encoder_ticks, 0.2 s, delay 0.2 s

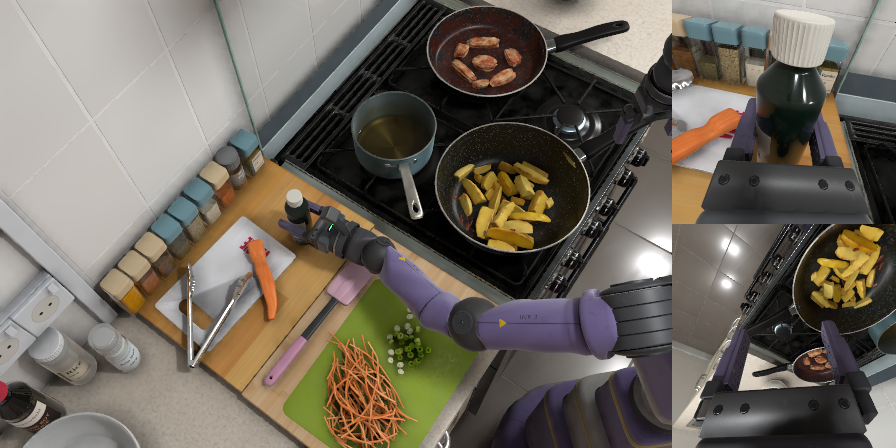R joints 114 3 -76 77 -73 109 -101, 324 52 295, 0 0 -100, 0 100 0, 68. L joints 21 52 -8 47 -67 -27 -57, 393 612 97, 62 79 0, 79 -62 -1, 42. Torso joints 437. Camera -220 538 1173, 47 0 -88, -14 -99 -8
3341,2083,1189,2919,1222,3288,900,68,2291,2640,1952,2586,1289,1742,1404,42,437

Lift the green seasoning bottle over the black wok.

3340,2084,1189,2921,1222,3288,901,68,2288,2641,1954,2590,1296,1741,1397,33,437
